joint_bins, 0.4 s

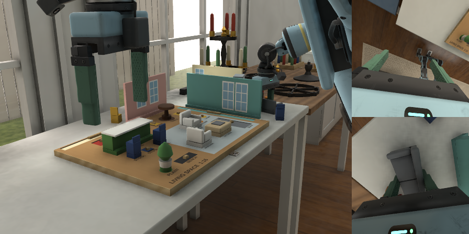R joints 118 93 -115 101 -95 66 -145, 353 -577 16, 0 0 -100, 46 89 0, 54. L joints 8 113 29 122 113 -86 40, 385 376 269, 0 1 -100, 0 -100 -1, 110. Torso joints 409. Base. Camera 119 770 393, 40 -87 -30, -91 -41 -3

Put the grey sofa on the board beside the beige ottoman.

136 137 150 144 128 159 155 102 128 128 128 128 128 128 128 255 128 128 128 128
